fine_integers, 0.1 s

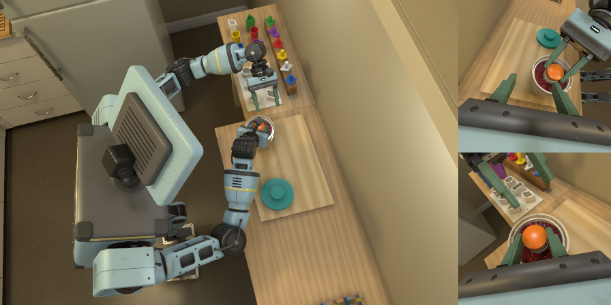R 521 253 129, 35 68 -64, 89 -45 0, 43. L 567 320 165, 8 -75 -66, -99 -12 1, 68. Base. Camera 418 -425 1456, -2 41 -91, 99 -14 -8
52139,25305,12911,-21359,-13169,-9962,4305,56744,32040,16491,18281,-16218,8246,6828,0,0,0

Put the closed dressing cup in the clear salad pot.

52148,25306,12902,-21375,-13177,-9937,3310,56745,32039,16520,18279,-16220,8249,6828,-10,2,1
